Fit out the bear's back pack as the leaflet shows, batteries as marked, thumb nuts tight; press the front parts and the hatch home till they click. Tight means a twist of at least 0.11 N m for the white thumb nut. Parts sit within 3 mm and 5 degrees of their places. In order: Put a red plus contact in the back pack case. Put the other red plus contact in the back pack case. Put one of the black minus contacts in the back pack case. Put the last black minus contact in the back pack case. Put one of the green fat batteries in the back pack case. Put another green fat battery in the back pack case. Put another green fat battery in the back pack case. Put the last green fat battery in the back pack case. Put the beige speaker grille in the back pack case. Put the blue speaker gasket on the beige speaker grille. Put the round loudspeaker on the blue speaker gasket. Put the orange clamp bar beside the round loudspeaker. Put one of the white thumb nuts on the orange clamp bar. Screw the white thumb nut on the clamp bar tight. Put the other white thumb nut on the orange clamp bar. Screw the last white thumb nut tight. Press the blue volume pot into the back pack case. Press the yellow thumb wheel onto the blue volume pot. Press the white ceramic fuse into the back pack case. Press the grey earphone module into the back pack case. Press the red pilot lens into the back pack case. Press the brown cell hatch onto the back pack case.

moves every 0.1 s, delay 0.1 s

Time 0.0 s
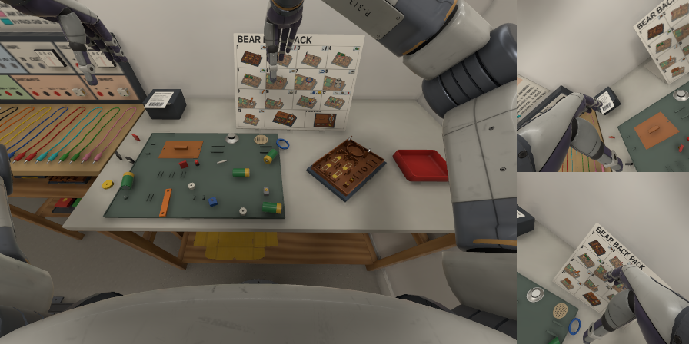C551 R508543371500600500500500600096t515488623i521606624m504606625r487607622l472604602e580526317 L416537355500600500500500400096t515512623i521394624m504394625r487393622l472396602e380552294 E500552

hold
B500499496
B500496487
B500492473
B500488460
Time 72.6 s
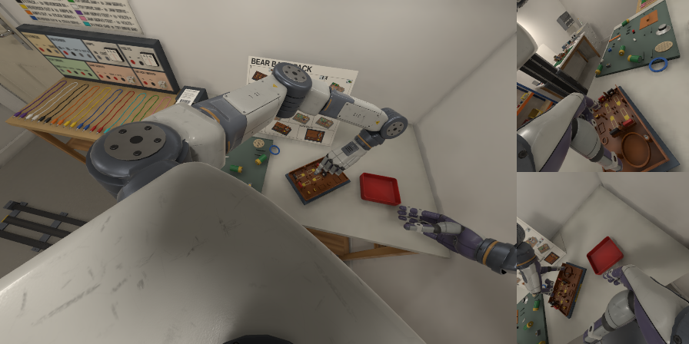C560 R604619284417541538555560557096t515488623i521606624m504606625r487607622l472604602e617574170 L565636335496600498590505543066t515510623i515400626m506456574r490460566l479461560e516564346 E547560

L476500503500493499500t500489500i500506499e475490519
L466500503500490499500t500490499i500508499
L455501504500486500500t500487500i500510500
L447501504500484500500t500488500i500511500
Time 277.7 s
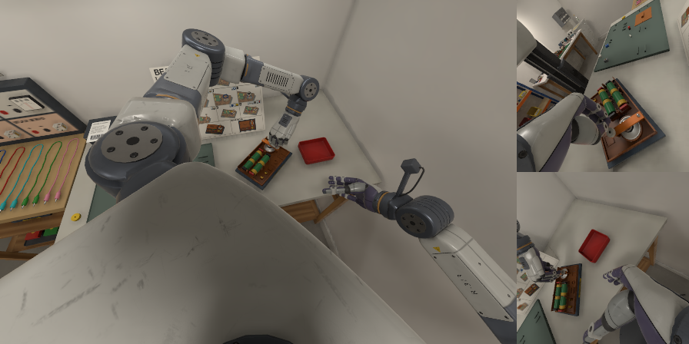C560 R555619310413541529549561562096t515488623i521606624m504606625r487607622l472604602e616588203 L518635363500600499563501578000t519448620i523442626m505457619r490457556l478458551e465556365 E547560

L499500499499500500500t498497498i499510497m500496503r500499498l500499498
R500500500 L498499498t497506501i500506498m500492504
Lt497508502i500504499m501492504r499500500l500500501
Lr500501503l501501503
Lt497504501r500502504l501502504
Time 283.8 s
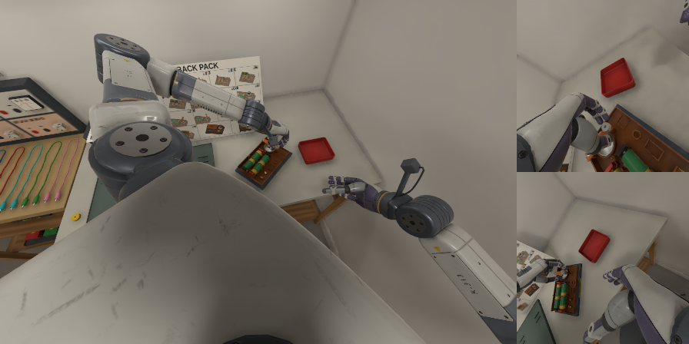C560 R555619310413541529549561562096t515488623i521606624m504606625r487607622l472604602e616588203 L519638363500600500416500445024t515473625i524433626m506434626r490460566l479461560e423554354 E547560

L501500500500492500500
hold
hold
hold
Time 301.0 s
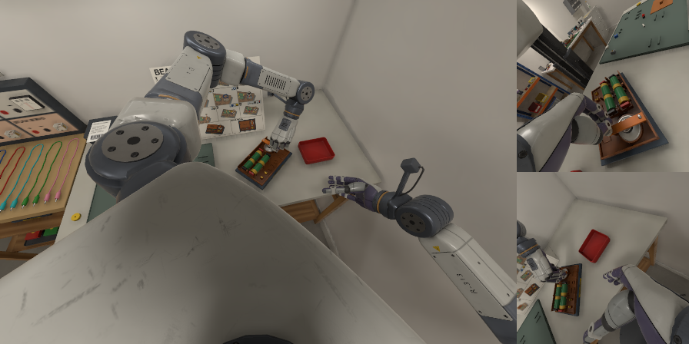C559 R555619310413541529549560562096t515488623i521606624m504606625r487607622l472604602e616588203 L519640362500600499556501583000t528448619i525443627m507451623r490457556l478458551e466557365 E547560

L502499506502529499500
L503499505501530499500
L504499505501530499500m502505497
L504499504501528499500e510493500
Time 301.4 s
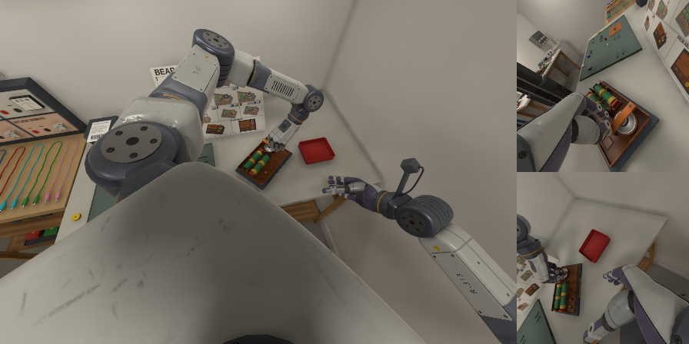C560 R555619310413541529549560562096t515488623i521606624m504606625r487607622l472604602e616588203 L518640363499600499585501553000t527447619i526442627m503455621r490457556l478458551e472556365 E547560

L505499504501518499500
Lt492490495
Lt492489494i494521492
L506499505502500499500
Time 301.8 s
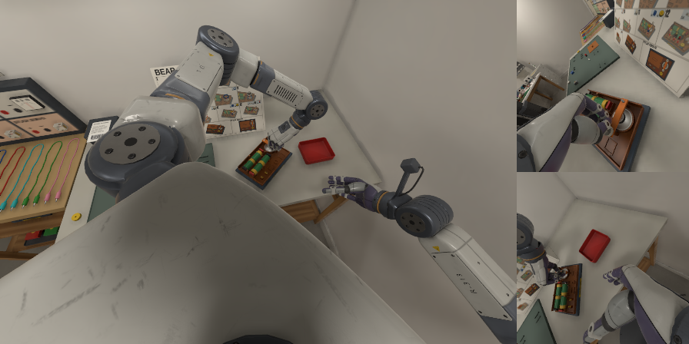C559 R555619310413541529550560562096t515488623i521606624m504606625r487607622l472604602e616589203 L518640363499600499596501529000t527447619i526441627m505456621r490457556l478458551e474555365 E547560

hold
L506497505
L506494505
L506491505
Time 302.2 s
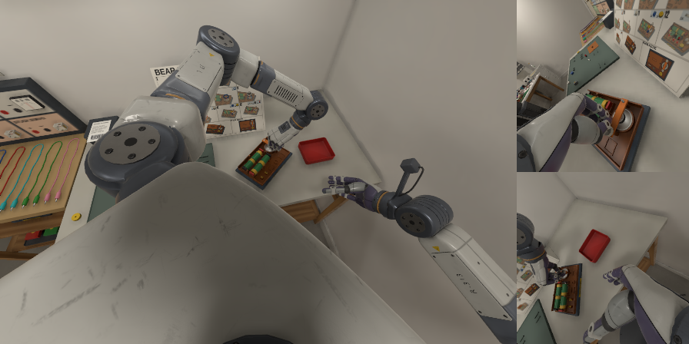C559 R555619310413541529550560562096t515488623i521606624m504606625r487607622l472604602e616589203 L518640363498600499596502528000t527447619i527441627m505456621r490457556l478458551e474555365 E547560

L506488505
L504489504t492487494m500505497
L501492502
L499494501t494484492
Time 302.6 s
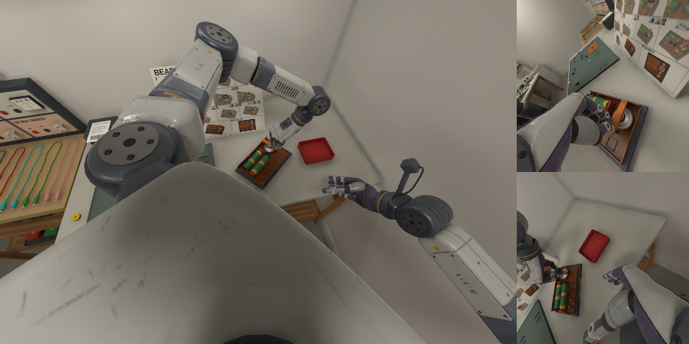C560 R555619310413541529549561562096t515488623i521606624m504606625r487607622l472604602e616588203 L519636364499600500596501528000t525450620i527444627m505459619r490457556l478458551e473553365 E547560

Li493520493
Lt495484492
Li491517493
Lt500488495i493510495m500500501
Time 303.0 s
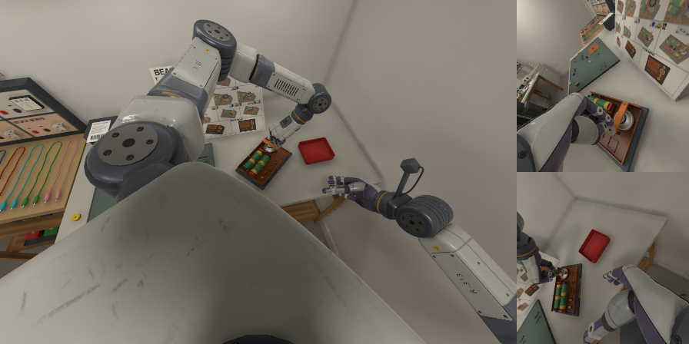C560 R555619310413541529549561562096t515488623i521606624m504606625r487607622l472604602e616589203 L519634364500600500596500529000t518447619i528451625m505460618r490457556l478458551e473552365 E547560

Lt500492497i494508496m500498503r500499499l500499499
Lt500497498i498507497m500496504r500499498l500499498
Lt499506501i499503499m500493505
L501500500t499509502i500501500m499491506r499500500l501500500
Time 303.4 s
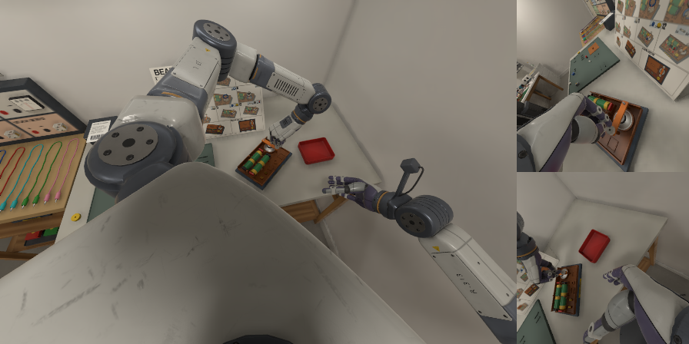C560 R555619310413541529549561562096t515488623i521606624m504606625r487607622l472604602e616588203 L519634364500600500596500529000t515447620i525449625m505460619r490456555l478458550e472552365 E547560

R500500501 Lt498509502r500501503l501501503
Lr500502504l501502504
Lr500501504
Lt497508502i500501499m498490506
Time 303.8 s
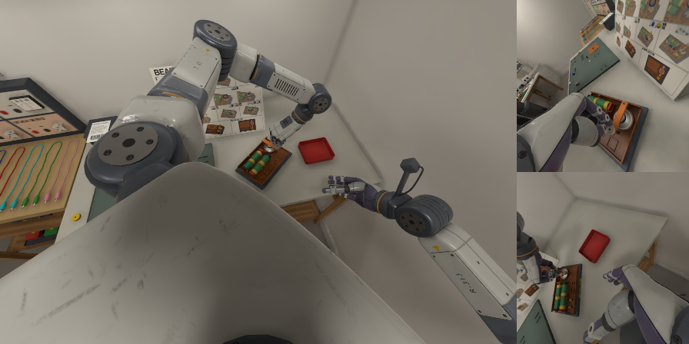C560 R555619310413541529549561562096t515488623i521606624m504606625r487607622l472604602e616589203 L519634364500600500596500529000t516449619i526448626m505461620r490458557l478459552e473552365 E547560

Lt497513503i501496501m498486507r500500502l500500502
Lt497521503i501488502m498478507r500502503l501502503
Lt496525504i501485502m499474507r500501503l501503504
Lt498517502i500487501m500484502l501502503
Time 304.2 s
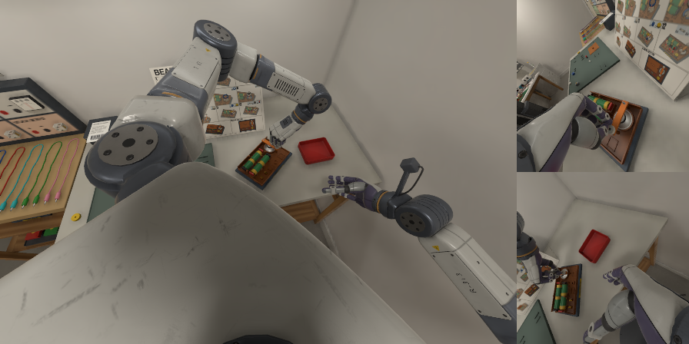C560 R555619310413541529549561562096t515488623i521606624m504606625r487607622l472604602e616589203 L519634364500600500596500529000t515459621i527443627m503449625r490459561l479460555e473552365 E547560

Li499492500m501492500r500500502l500500502
Lt501502501i498498499m501497499r500500502
Li498500498m502499499r500500502l500499501
Lt501499501i499501499r500500502l500499501
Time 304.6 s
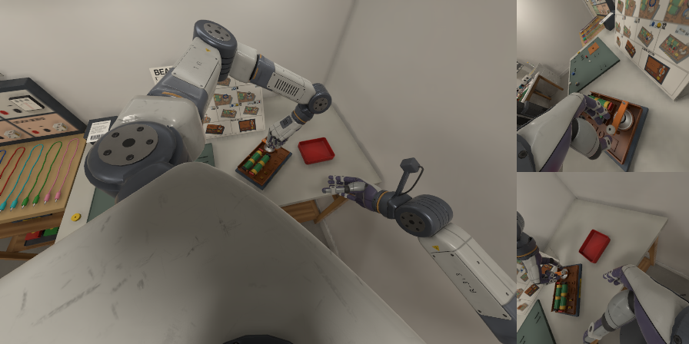C560 R555619310413541529549561562096t515488623i521606624m504606625r487607622l472604602e616589203 L519634364500600500596500529028t513475623i526431627m504433626r490459564l479462558e473552365 E547560

hold
hold
Lt501499501i499501499m501500500
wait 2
Lt501500500
hold
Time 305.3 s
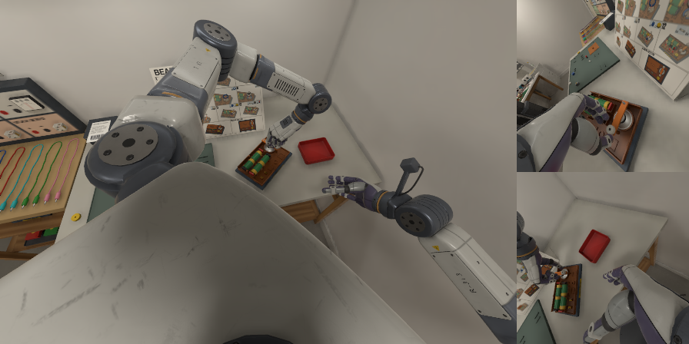C560 R555619310413541529549561562096t515488623i521606624m504606625r487607622l472604602e616589203 L519634364500600500596500529026t515474625i524433625m506433626r490459566l478461559e473552365 E547560

hold
L500503500
L499506500
L499508500
L500509500
L500509500
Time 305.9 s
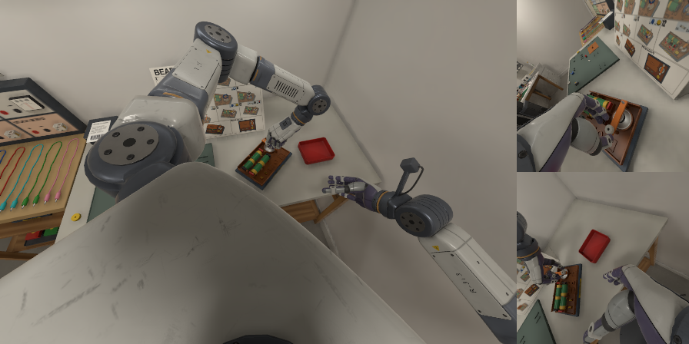C560 R555619310413541529549561562096t515488623i521606624m504606625r487607622l472604602e616589203 L519636364500600500596500529026t515474625i524433625m506433626r490459566l478461559e473553365 E547560

L500508500499500500500
hold
L500501500
hold
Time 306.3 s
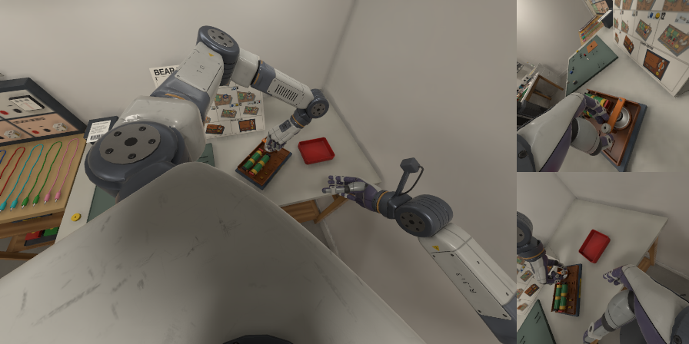C560 R555619310413541529549561562096t515488623i521606624m504606625r487607622l472604602e616589203 L519639364500600499596500529026t515474625i524433625m506433626r490459566l478461559e474555365 E547560

hold
L500499500500498500500t500499500i500501500m500501500
L500497500500496500500
L500498500500493500500
L500499500500487500500
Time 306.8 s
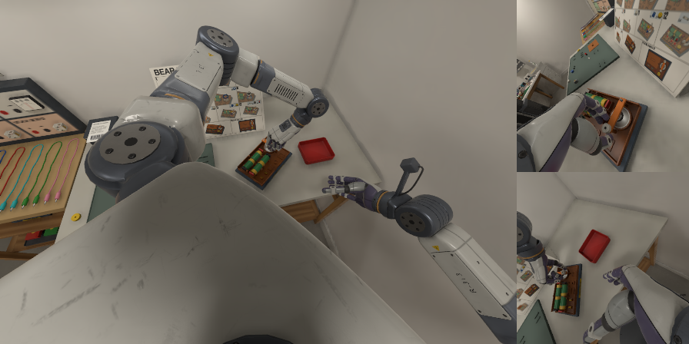C560 R555619310413541529549561562096t515488623i521606624m504606625r487607622l472604602e616589203 L519639364500600499595500531025t515473625i524434625m506433626r490459566l478461559e473555365 E547560

L499500500500471500500
L499500500500455500500e485504501
L499501500500447500500
L500500500500445499500
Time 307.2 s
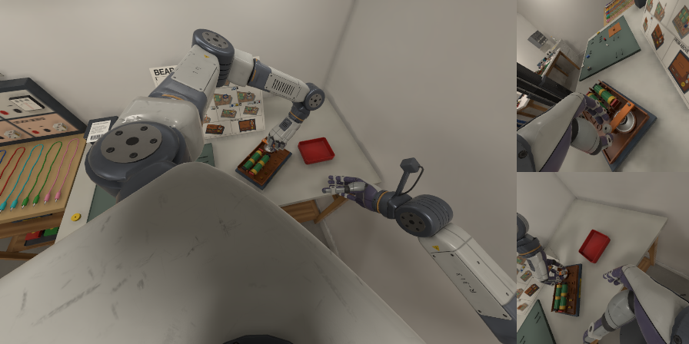C560 R555619310413541529549561562096t515488623i521606624m504606625r487607622l472604602e616588203 L519638364500600500577500564024t515473625i524434625m506434626r490459566l478461559e470556365 E547560

L499499500500445499500e465501499
L499500500500445500500
L500500500500446500500
L500500499500445499500e455496493
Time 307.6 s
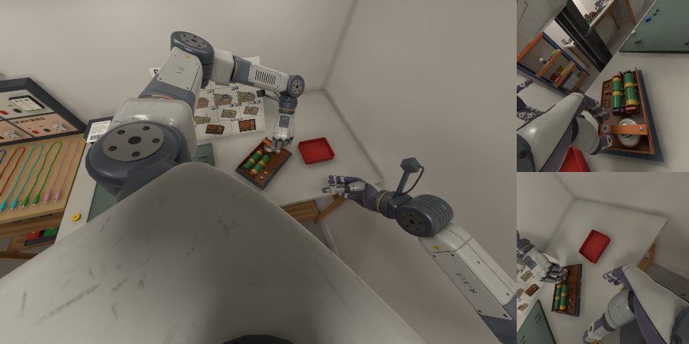C560 R555619310413541529549560562096t515488623i521606624m504606625r487607622l472604602e616589203 L519639364500600500509500600024t515473625i524434625m506434626r490459566l479461559e457557364 E547560

L500499499500447499500
L500499499500449499500
L500500499500454499500
L500500499500459499500
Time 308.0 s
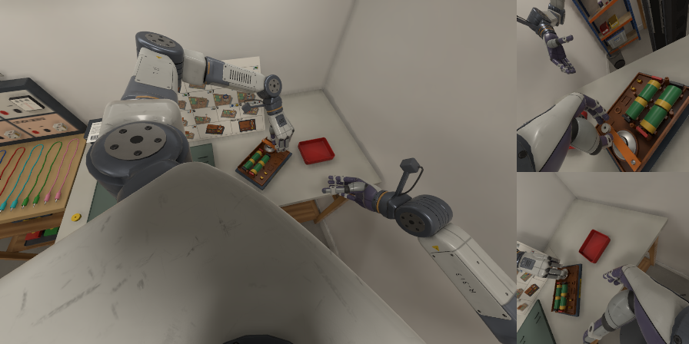C560 R555619310413541529549561562096t515488623i521606624m504606625r487607622l472604602e616589203 L519639363499600500439500579024t515473625i524434625m506434626r490459566l479461559e439555361 E547560

L500500499500464499500
L500500499500470499500
L500499499500474499500
L501499500500478499500e490493496
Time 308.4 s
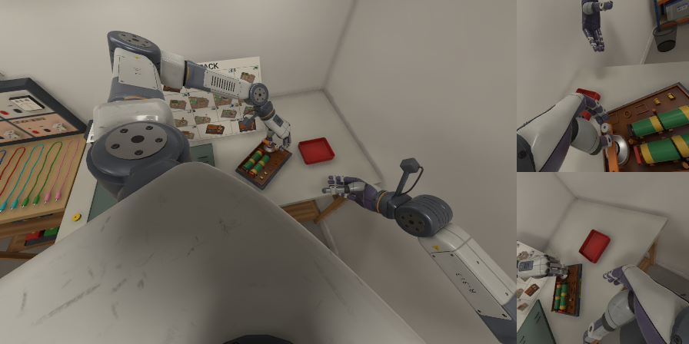C560 R555619310413541529549561562096t515488623i521606624m504606625r487607622l472604602e616589203 L519639363500600500407500538024t515473625i524434625m506434626r490459566l479461559e428553356 E547560

L500500500500481500500
L500500500500483500500
L500500500500483500500
L500500500500484500500
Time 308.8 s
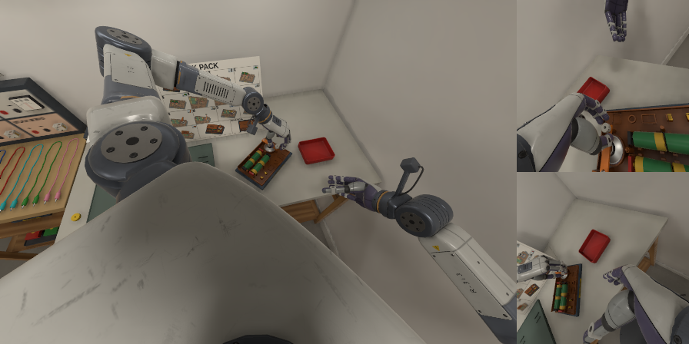C560 R555619310413541529549561562096t515488623i521606624m504606625r487607622l472604602e616588203 L519638363500600500401500510024t515473625i524434625m506434626r490459566l479461559e425551355 E547560

L500500499500485500500
L500500499500486500500
L501500500500491500500
hold
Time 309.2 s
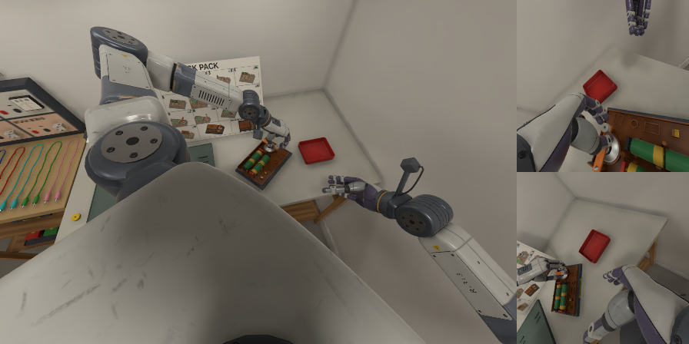C560 R555619310413541529549561562096t515488623i521606624m504606625r487607622l472604602e616588203 L519638363500600500401500488024t515473625i524434625m506434626r490459566l479461559e423551354 E547560

hold
hold
L500502500t500495500i500505500m500506500
L500503500
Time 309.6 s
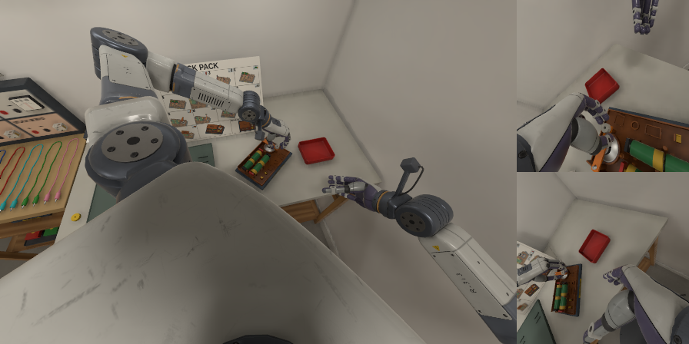C560 R555619310413541529549561562096t515488623i521606624m504606625r487607622l472604602e616588203 L519639363500600500401500485024t515473625i524434625m506434626r490459566l479461559e423551354 E547560

Lt500495500i500505500m500506500
Lt500495500i500505500m500506500
Lt500495500i500505500m500501499
Lt500500499i500506500
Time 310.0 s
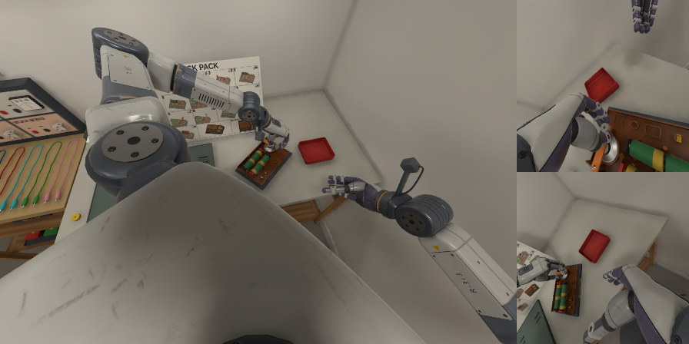C560 R555619310413541529549561562096t515488623i521606624m504606625r487607622l472604602e616588203 L519639363500600500401500485012t515467625i524441626m507440627r490459566l479461559e423551354 E547560

Lt500500499i500506500
Lt500493498i499502499m500505499
Lt501488497i499503498m499507498r500500497l500500498
Lt501487497l501500497
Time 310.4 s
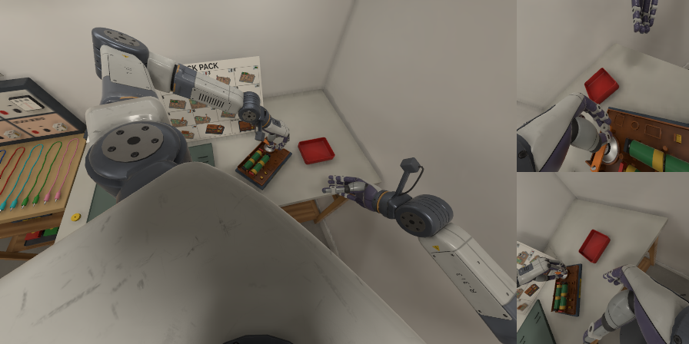C560 R555619310413541529549561562096t515488623i521606624m504606625r487607622l472604602e616588203 L519639363500600500401500485010t515467624i524444626m507440626r490459566l478461559e423551354 E547560

L500500500t500489497i499504498r500500497
Lt501485495i498507497m500509496r500500497l501499497
L500500502t501480493i498509496m500512495
Lt501479493r500500497l500500498
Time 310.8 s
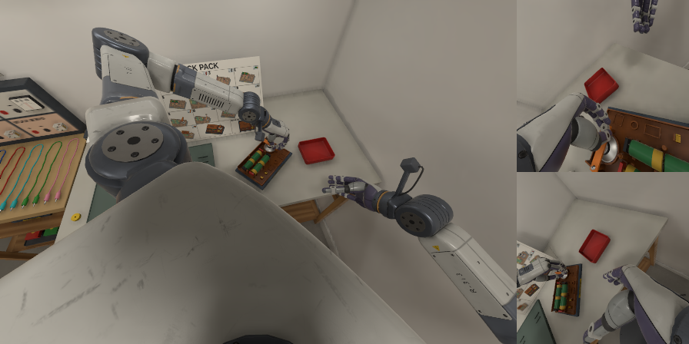C560 R555619310413541529549561562096t515488623i521606624m504606625r487607622l472604602e616588203 L519639363500600500401500486008t516465624i523444625m506440626r490459561l479460555e423551354 E547560

Lt501478492i498509497m499513495r500500497l500500498
Lt501476490i498509496m499514493l500500498
Lt501474489i497511496m499516493r500499497l500499498
Lt501473488i497512495m499516492
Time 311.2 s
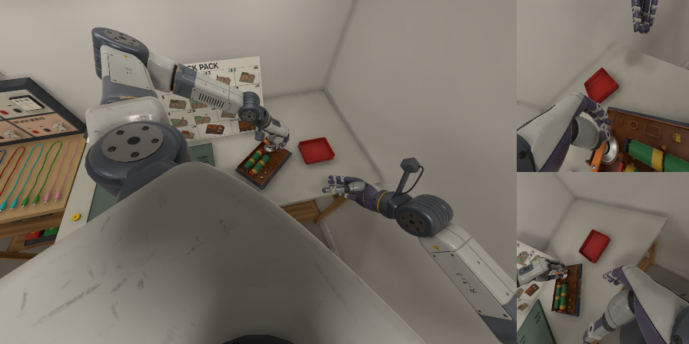C560 R555619310413541529549560562096t515488623i521606624m504606625r487607622l472604602e616588203 L519639363500600500401500486006t516464624i524445625m506440626r490459558l479460553e423551354 E547560

Ll500499499
Lt501473488i498511495r499499499l500499499
hold
hold
L500500501500500500500
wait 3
L500500500t500474488i498508496m501517491r500499499
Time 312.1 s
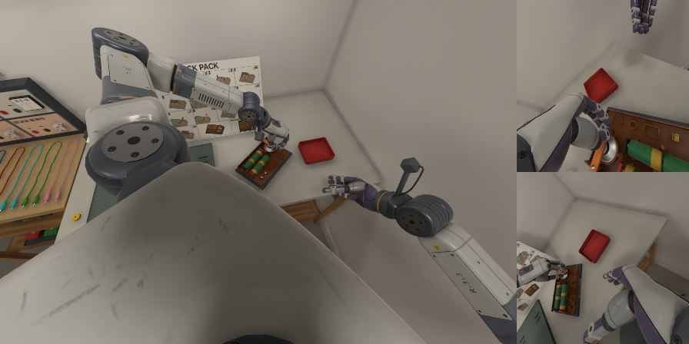C560 R555619310413541529549561562096t515488623i521606624m504606625r487607622l472604602e616588203 L519639363500600499401500486005t516463624i523447624m504440626r490458556l478458551e423551354 E547560

hold
R500500501 L500500501
hold
L500500501t499481493i498506498m500513494
L500500503t500495498i499502499m500504498
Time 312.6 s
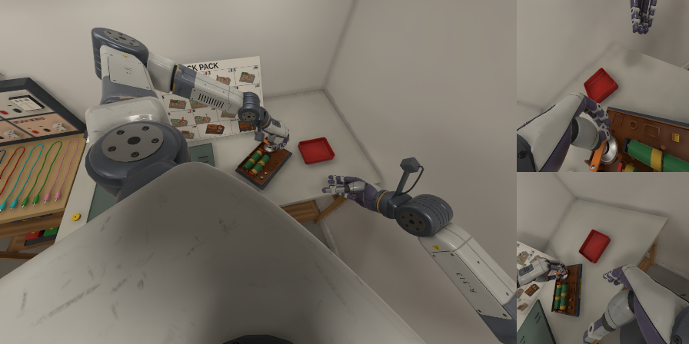C560 R555619310413541529549561562096t515488623i521606624m504606625r487607622l472604602e616588203 L519639363500600499401500486005t516463624i523447624m505440626r490457556l478458551e423551354 E547560

L501500504t500501500i500499500m500499500
Lt500503500i500497500m500497500
L500500503501499500500t500502500m500496500
hold
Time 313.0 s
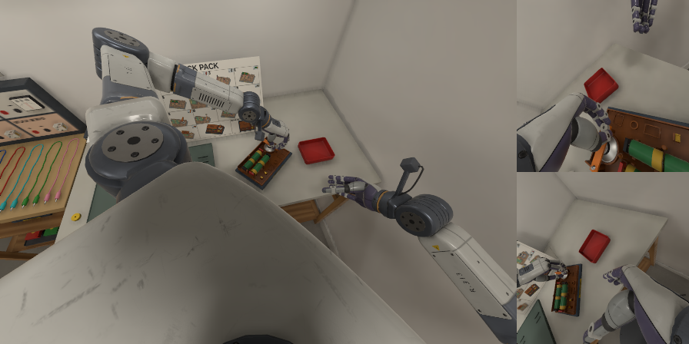C559 R555619310413541529549560562096t515488623i521606624m504606625r487607622l472604602e616589204 L519639363500600499401500486010t516467624i524444624m505438626r490457556l478458551e424551354 E547560

Li500500499m499500500
Lt499500499i500501499m500501500
hold
hold
Li499502499
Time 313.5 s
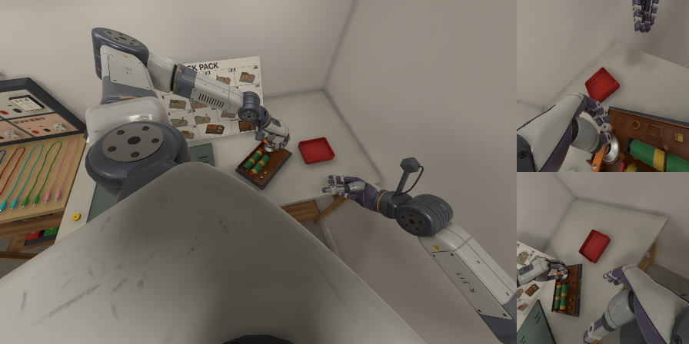C560 R555619310413541529549561562096t515488623i521606624m504606625r487607622l472604602e616588203 L519639364500600500401500485014t516468624i524441624m505437626r490457556l478458551e423551354 E547560

hold
Li499503499
Lt500498500i500499501m501503499r500503510l501503508
Lt500493498i499501500m501505497r500502508l501502506
Lt501488497i499503499m500507497r500500502l501500502
Lt500493498i499503499m500503499r500500497l501499498
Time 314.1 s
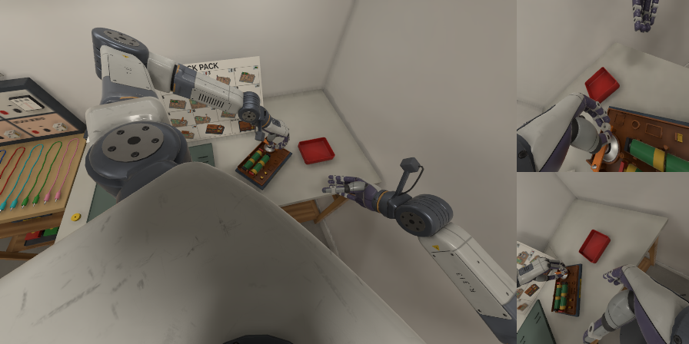C560 R555619310413541529549561562096t515488623i521606624m504606625r487607622l472604602e616588203 L519639364500600500401500485011t515466623i523441625m506440624r490459563l479461557e423551354 E547560

Lt500497500i500502500m500501500r500500497
Lt500496499i500503499m500502499r500499497l500500498
Lm500502499r500499497l500500498
Lt501493498i499504499m500503499l500500498
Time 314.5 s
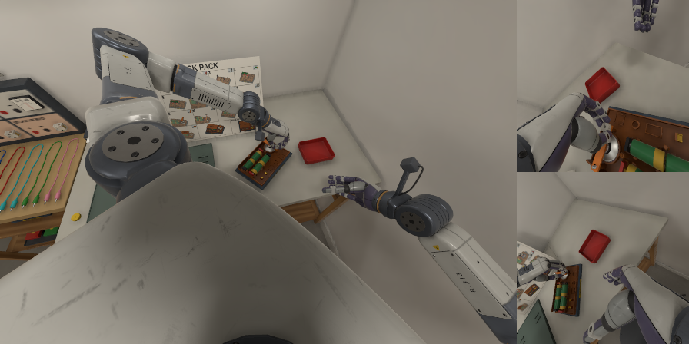C560 R555619310413541529549561562096t515488623i521606624m504606625r487607622l472604602e616588203 L519639364500600500401500485011t515467624i524441625m506440624r490459559l479460554e423551354 E547560

L501500500r500499498l500499498
hold
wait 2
L500500500500509501500t501491497m500503499
L500500501500516500500t502485495i499507497m500506498
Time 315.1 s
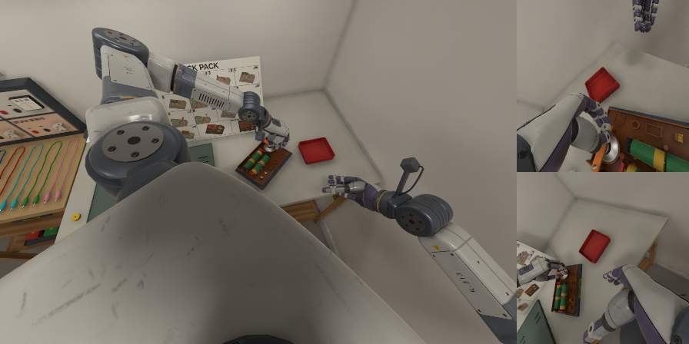C560 R555619310413541529549561562096t515488623i521606624m504606625r487607622l472604602e616588203 L519639364500600500401500486010t515466624i523441625m506441624r490458557l478459551e424551354 E547560

L500500501499512500500t502483494i499509497m500508497
L501500500500505500500l500499500
L500500500500501500500t500483494r500499499
Lm499506498
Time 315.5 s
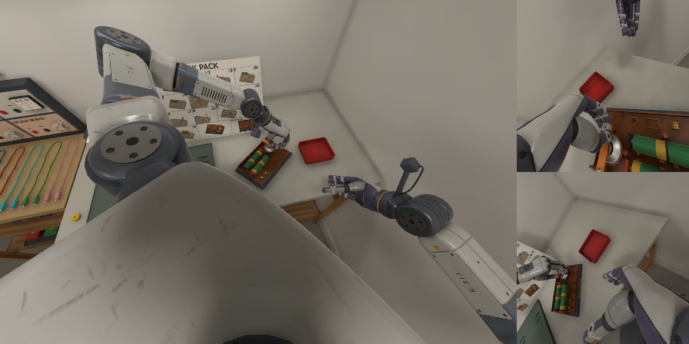C560 R555619310413541529549561562096t515488623i521606624m504606625r487607622l472604602e616588203 L519639364500600500400500500009t516466624i524442625m507442624r490458556l478458551e425551355 E547560

L500500500i498508497
hold
hold
L500500500500508500500
L500500500500515500500
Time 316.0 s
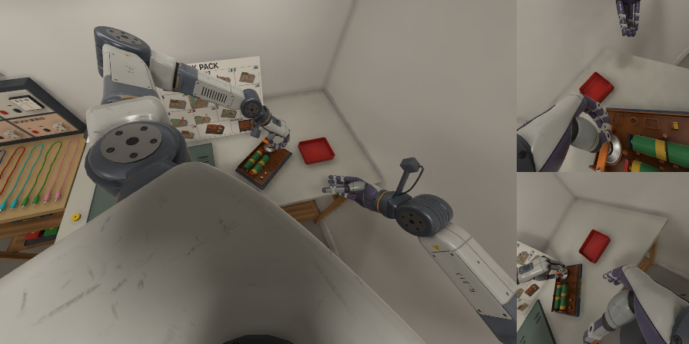C560 R555619310413541529549561562096t515488623i521606624m504606625r487607622l472604602e616588203 L519639364500600500400500500009t516466623i524442625m506442625r490457556l478458551e425551355 E547560

L501500500500513500500
hold
hold
Lt499481493i498510496m500507497
